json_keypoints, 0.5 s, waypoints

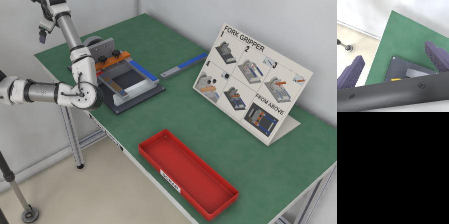R 493 220 228, -17 59 -79, 63 68 37, 110. Base. Camera 445 -1130 949, 28 68 -68, 92 -38 0
{"arm": {"points": [513.0, 149.8, 323.2, 452.0, 175.9, 204.0, 533.5, 264.8, 252.7]}, "base": [0.0, 0.0, 0.000]}

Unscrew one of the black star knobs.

{"arm": {"points": [512.0, 149.0, 323.8, 451.2, 175.4, 204.5, 532.6, 264.1, 253.4]}, "base": [6.7, 9.7, 0.000]}
